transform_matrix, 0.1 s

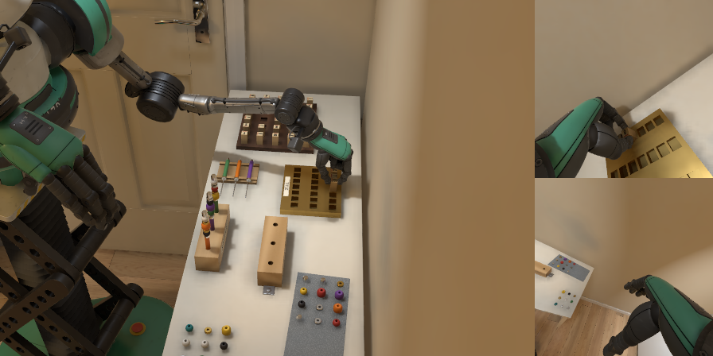R 368 -307 479, -1 0 -100, 100 0 -1, 96, tips 15 -12 123, 21 106 124, 4 106 125, -13 107 122, -28 104 102. L 593 311 46, 2 0 -100, -97 -22 -2, 3, tips 15 -35 124, 16 -61 125, 7 -45 63, -10 -43 56, -22 -42 51. Base. Camera 795 -789 1036, -24 71 -66, 95 31 0
right matrix: -0.001 1.000 -0.009 0.368 1.000 0.001 0.001 -0.307 0.001 -0.009 -1.000 0.479; gripper: 0.096; thumb: 0.015 -0.012 0.123; index: 0.021 0.106 0.124; middle: 0.004 0.106 0.125; ring: -0.013 0.107 0.122; little: -0.028 0.104 0.102
left matrix: 0.223 -0.975 0.020 0.593 -0.975 -0.223 0.005 0.311 0.000 -0.020 -1.000 0.046; gripper: 0.003; thumb: 0.015 -0.035 0.124; index: 0.016 -0.061 0.125; middle: 0.007 -0.045 0.063; ring: -0.010 -0.043 0.056; little: -0.022 -0.042 0.051
base: 0.000 0.000 0.000

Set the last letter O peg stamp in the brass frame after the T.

left matrix: 0.224 -0.974 0.021 0.593 -0.975 -0.224 0.005 0.311 0.000 -0.022 -1.000 0.046; gripper: 0.000; thumb: 0.017 -0.046 0.120; index: 0.017 -0.049 0.121; ring: -0.011 -0.043 0.055
